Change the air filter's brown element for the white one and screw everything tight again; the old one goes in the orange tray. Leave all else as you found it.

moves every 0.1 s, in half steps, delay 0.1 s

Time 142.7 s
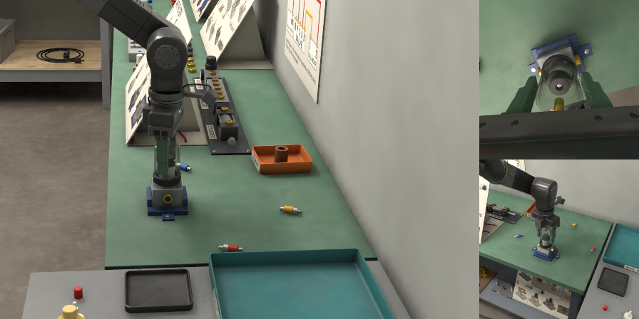C524 R469662605500600500488500401061e401540615

hold
R497498501500500500460
R497498501500500500490
R497498501500524500490
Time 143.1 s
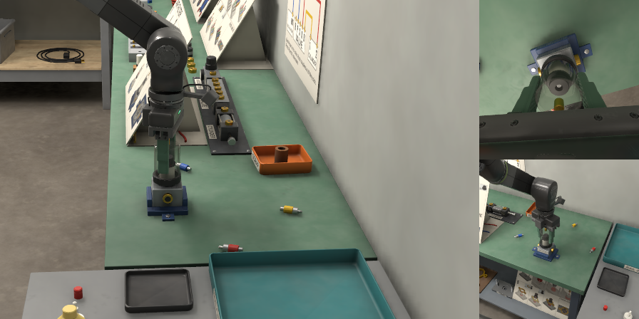C524 R468662605500600500488500401050e401540615

R497498501500568500490
R498498499500598500500
R498498499500606500500
R498498499500608500500
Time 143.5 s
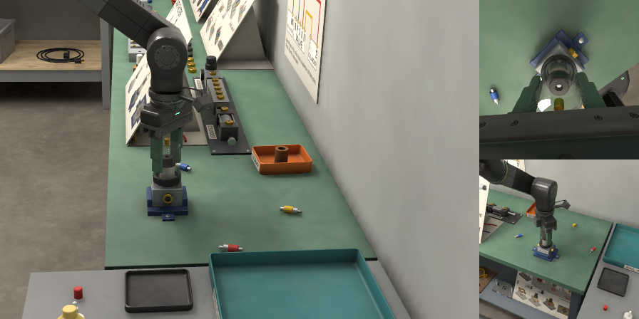C524 R469662605500600500440500420050e401540615

R498498499500610500500
R498498499500608500500
R496498499500608500500
R496498499500608500500
